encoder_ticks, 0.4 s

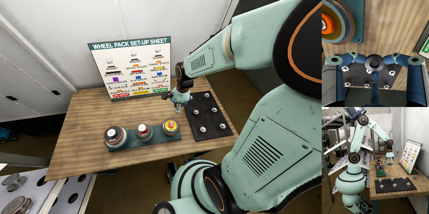R joints -7 6 126 -1 39 29, 358 41 993, 2 0 -100, 93 -37 2, 39, tips 0 -30 133, 23 14 132, -23 13 132. Torso joints 281. Base. Head -10 58. Camera 40 198 1517, 52 -9 -85, -17 -98 0
1974,2117,3480,2031,2496,2380,39,0,-30,133,23,14,132,-23,13,132,281,0,0,2048,1934,2708

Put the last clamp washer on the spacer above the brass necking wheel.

1846,1986,3579,2011,2538,2521,25,0,-27,131,17,11,130,-17,10,130,281,0,0,2048,1933,2706
